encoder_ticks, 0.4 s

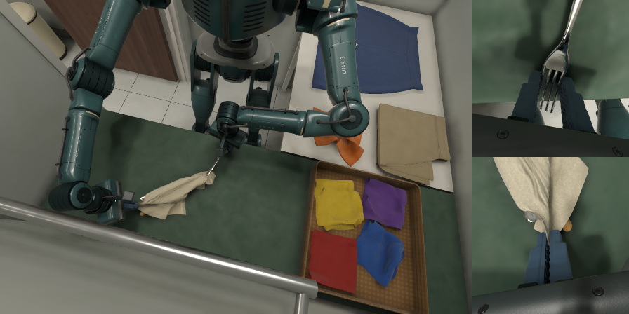R joints 61 20 -50 44 66 -90 -104, 589 -210 837, -9 24 -96, 89 46 3, 2. L joints 66 23 -101 111 61 -80 73, 321 38 804, 0 0 -100, -34 -94 0, 24. Torso joints 421. Base. Camera 638 89 1530, -36 -2 -93, -17 99 5
2738,2276,1476,2544,2801,1028,869,2,2798,2311,901,3311,2746,1138,2877,24,421,0,0,2048

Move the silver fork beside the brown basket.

2757,2264,1477,2492,2798,1033,836,0,2797,2316,900,3317,2745,1136,2884,20,421,0,0,2048
